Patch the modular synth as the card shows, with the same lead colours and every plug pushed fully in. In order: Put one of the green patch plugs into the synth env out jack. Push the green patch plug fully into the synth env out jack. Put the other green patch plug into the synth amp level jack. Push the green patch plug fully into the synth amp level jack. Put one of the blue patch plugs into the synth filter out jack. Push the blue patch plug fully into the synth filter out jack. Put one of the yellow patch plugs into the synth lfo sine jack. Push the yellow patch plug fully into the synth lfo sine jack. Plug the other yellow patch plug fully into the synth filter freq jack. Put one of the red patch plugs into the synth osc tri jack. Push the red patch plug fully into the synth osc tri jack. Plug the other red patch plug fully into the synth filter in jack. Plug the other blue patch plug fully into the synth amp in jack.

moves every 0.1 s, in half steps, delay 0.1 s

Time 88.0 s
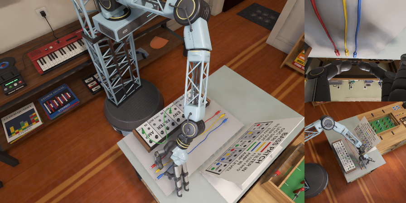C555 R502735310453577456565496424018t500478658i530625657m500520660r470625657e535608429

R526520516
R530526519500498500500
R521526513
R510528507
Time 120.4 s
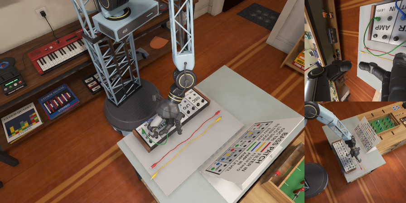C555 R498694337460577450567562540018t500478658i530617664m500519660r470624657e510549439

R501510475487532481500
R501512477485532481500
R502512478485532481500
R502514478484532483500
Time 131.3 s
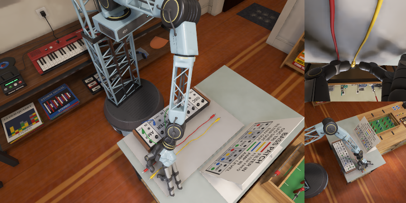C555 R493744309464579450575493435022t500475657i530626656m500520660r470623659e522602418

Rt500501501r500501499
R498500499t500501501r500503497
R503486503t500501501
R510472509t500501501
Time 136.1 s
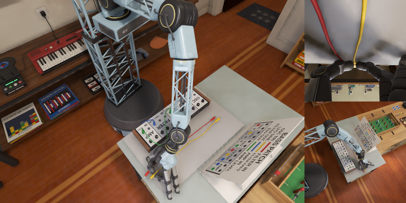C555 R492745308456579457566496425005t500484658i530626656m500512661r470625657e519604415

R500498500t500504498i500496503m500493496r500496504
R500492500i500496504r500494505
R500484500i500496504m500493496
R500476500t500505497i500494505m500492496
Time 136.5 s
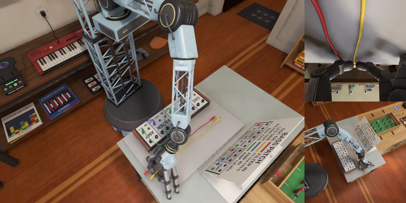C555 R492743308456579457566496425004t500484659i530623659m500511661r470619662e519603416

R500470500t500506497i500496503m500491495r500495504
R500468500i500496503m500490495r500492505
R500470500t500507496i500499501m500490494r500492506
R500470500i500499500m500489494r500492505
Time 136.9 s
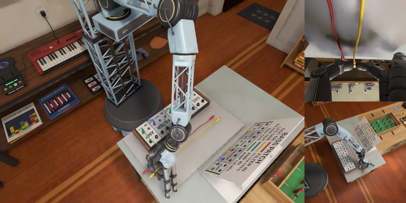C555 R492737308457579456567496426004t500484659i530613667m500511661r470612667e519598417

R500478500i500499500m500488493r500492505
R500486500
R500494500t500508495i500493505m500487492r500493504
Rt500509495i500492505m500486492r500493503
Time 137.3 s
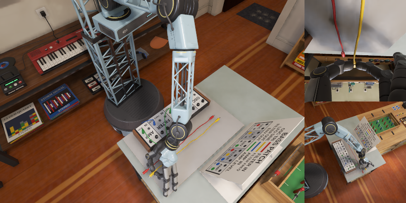C555 R492734308456579457567496425004t500484659i530611668m500511661r470604672e519595417

R500498500i500492505m500485491r500493503
hold
Ri500495503r500497502
hold
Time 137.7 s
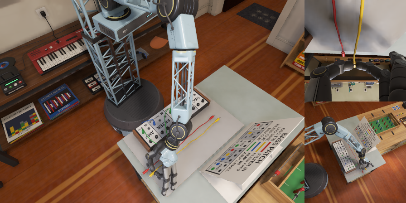C555 R492734308456579457567496425004t500484659i530603673m500511661r470597675e519595417

R504486501501496502500
R514452502503490511500
R528416504507486519500
R537398509510482522500t500510494i500499500m500484491r500499500
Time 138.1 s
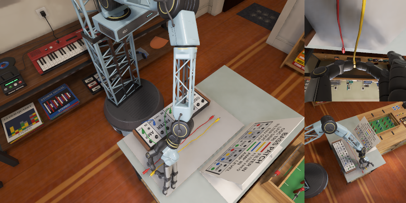C555 R494725308454577456571502430004t500484659i530600675m500511661r470595676e520590420

R538392511510480524500t500512492m500482488
R539394518510480524500t500514491i500499500m500479486e506434537
R543394523512480522500i500498501m500478485r500501500e501434538
R542394527512480522500t500515491r500502499e499432539
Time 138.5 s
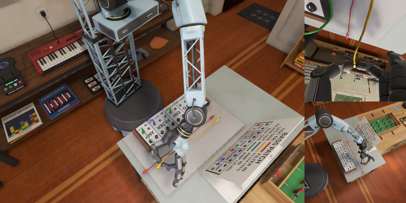C555 R502703312449573454579519441004t500484659i530598675m500511661r470595676e521576428

R541396531513480520500t500515490i500499500m500477484r500503499e498434541
R545400538513480519500i500501499m500476484r500503498
R546404543516480517500t500516490i500502499m500476483
R548408548516480517500t500516489m500475482
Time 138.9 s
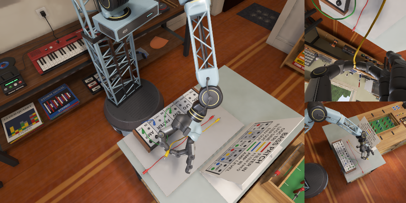C555 R511683319446570453583534456004t500484659i530598675m500511661r470598675e520562437

R549410552514480517500
R552412555514480517500t500517488i500499500m500474481
R552414557514482517500m500473480r500499501
R551416559516482515500
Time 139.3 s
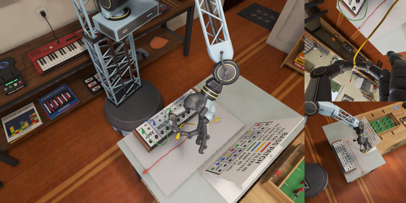C555 R521665330445569452584547473004t500484659i530598675m500511661r470598674e518549447

R553418562516482515500t500518487i500499501m500472479r500498501
R552416564516480517500
R549418565516480517500t500519487i500498501r500498501
R548418564518478518500
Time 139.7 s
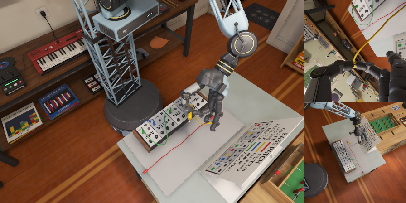C555 R532648343445568451580559491004t500484659i530597676m500511661r470596675e515539458

R545418566519478520500
R543416565521476521500
R541416565521476521500
R537414563521476521500
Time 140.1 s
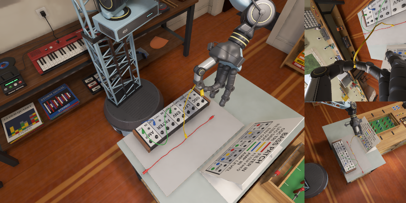C555 R541630357444567451571569513004t500484659i530596676m500511661r470596676e511531466

R535414565520474523500
R534416567520474523500
R528420567520474523500
R522426565523476521500
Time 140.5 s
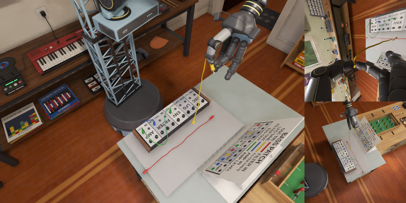C555 R548613370443565450555575536004t500484659i530596676m500511661r470596676e506524474

R515434563523476521500
R509444561521476521500
R499458560520476523500i500499500m500471479r500499501
R487472557522476523500
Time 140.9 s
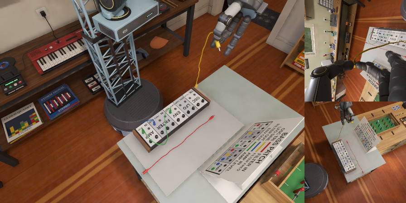C555 R549601383443565450536575556004t500484659i530595676m500511661r470595676e500519481

R473486557523476521500
R455498566523476520500
R441506580524476518500
R432512588525478516500
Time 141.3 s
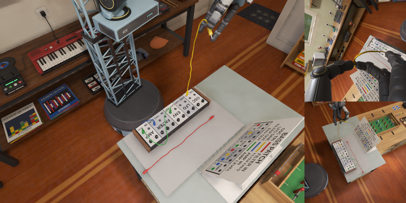C555 R541600397443564450514568572004t500484659i530594676m500511661r470595677e490512487

R429516590523480513500
R429520590521482513500
R427522589521482513500
R427526589521480513500
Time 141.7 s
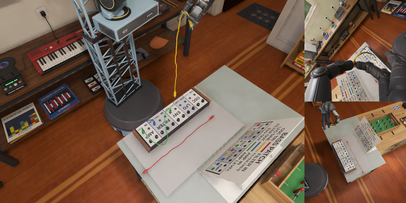C555 R527604415444566451496557582004t500484659i530594676m500511661r470595677e475505496

R431530586523480513500
R434536582523478513500
R445542571525476514500
R465550548525476516500
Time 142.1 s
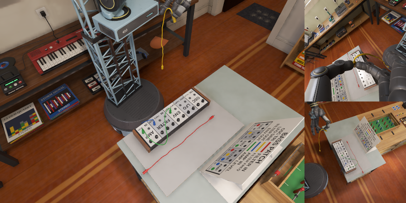C555 R514612432446569451476543587004t500484659i530594676m500511661r470595677e462502503

R484562526524474518500
R500578508521472519500t500518487m500472479
R506588502520472518500t500518488
R509598498518470518500t500519487m500471478
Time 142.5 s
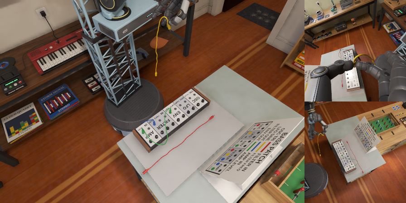C555 R513626435446569451455526585004t500484659i530594676m500511661r470595677e469503500

R511608497516468517500
R512612495514468515500
R512614495512470514500
R513612491509470511500
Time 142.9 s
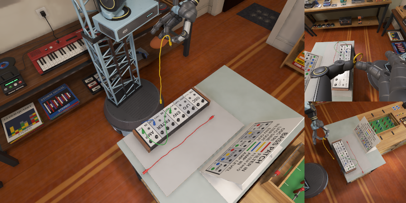C555 R515649434449567446435511575004t500484659i530594676m500511661r470595677e486510493

R519610487507468511500
R530602478504466507500
R539594466498464506500
R547582454494462505500
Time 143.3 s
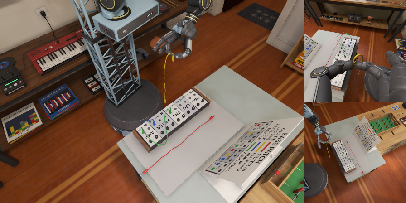C555 R521671429457565437419503558003t500484659i530594676m500511661r470595677e506520486

R554574445494462505500
R557572442493462502500
R553578441494468500500
R545590449496478499500
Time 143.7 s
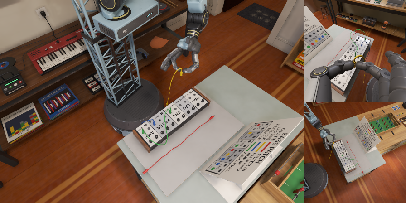C555 R532686418472561426407502537003t500484659i530594676m500511661r470595677e522534482

R532598457
R520602466499496498500
R511598476
R506586487
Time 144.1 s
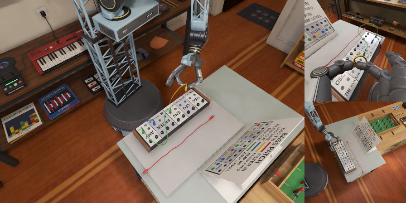C555 R537707410475560424406502533003t500484659i530594676m500511661r470595677e537552475

R504568493
R503552497
R500538500
R500526500t500516489i500499501m500474481r500499500
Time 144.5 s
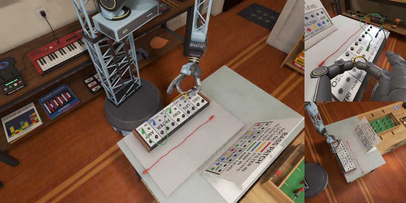C555 R538719410476560424405503532003t500484659i530594676m500511661r470595677e544563473

R500516500t500513492i500495502m500479486r500497501
Rt500510494m500484490r500496501
Rt500509494i500498501m500485490r500498500
Ri500502500r500501500
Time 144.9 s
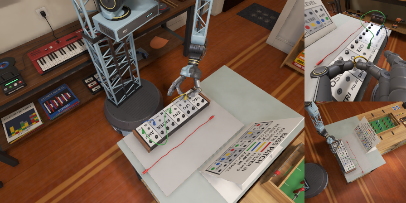C555 R538721410476560424405503532004t500484659i530590678m500511661r470591678e545565473

hold
hold
Ri500501499r500501499
hold
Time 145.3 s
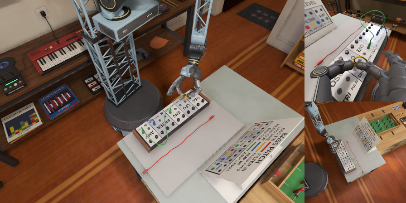C555 R538721410476560424405503532004t500484659i530593677m500511661r470593677e545565473

hold
hold
hold
hold
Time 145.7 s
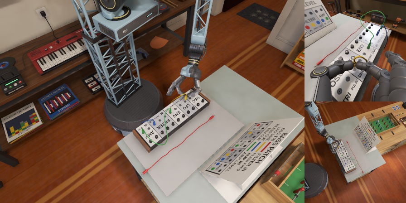C555 R538721410476560424405503532004t500484659i530594676m500511661r470594676e545565473

hold
hold
hold
hold
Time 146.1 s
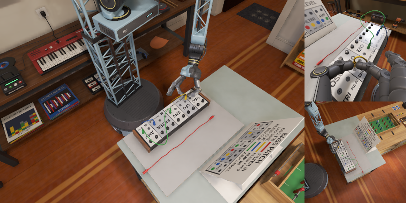C555 R538721410476560424405503532004t500484659i530594676m500511661r470594676e545565473

hold
hold
hold
hold
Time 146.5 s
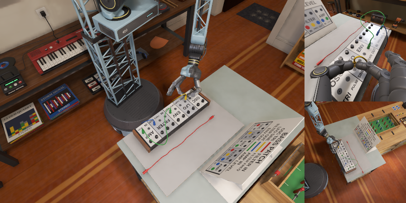C555 R538721410476560424405503532004t500484659i530594676m500511661r470594676e545565473

hold
R500502500499502502500
R501506502501504504500
R503510503501506504500
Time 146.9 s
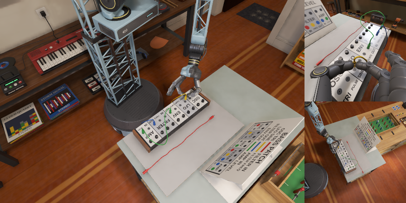C555 R538722410474560424406502533004t500484659i530594676m500511661r470594676e545566473

R503510503501506504500
R502510501
R500510500
R500510500
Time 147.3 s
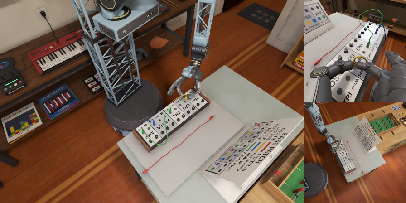C555 R538724410471560425407500536004t500484659i530594676m500511661r470594676e546568472

R500510500
hold
R500504500
hold
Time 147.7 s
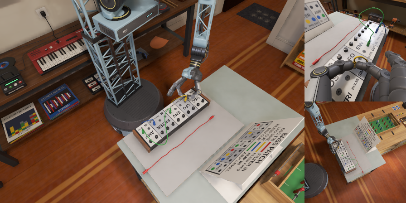C555 R538725410471560425407500536004t500484659i530594676m500511661r470594676e547570472

hold
hold
hold
hold
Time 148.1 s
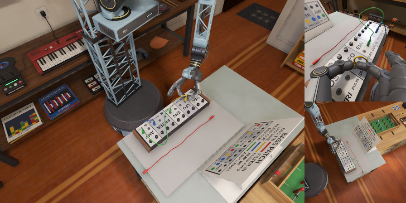C555 R538725410471560425407500536004t500484659i530594676m500511661r470594676e547570472

hold
hold
hold
hold
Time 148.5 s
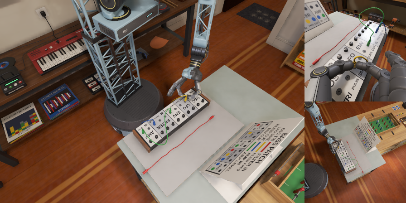C555 R538725410471560425407500536004t500484659i530594676m500511661r470594676e547570472

hold
hold
hold
hold
